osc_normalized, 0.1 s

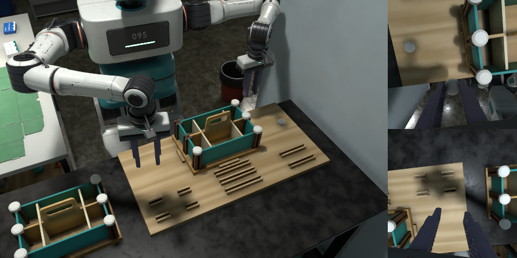R 514 -82 217, 0 0 -100, -17 -99 0, 44. L 265 381 152, 0 1 -100, 10 -100 -1, 30. Base. Camera 1124 -184 986, -64 25 -72, 34 94 2

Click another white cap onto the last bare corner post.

[0.000, 0.000, 0.000, 0.000, 0.000, 0.000, 0.31, 0.018, -0.137, 0.028, 0.000, 0.000, 0.000, 0.99, 0.000, 0.000, 0.000]
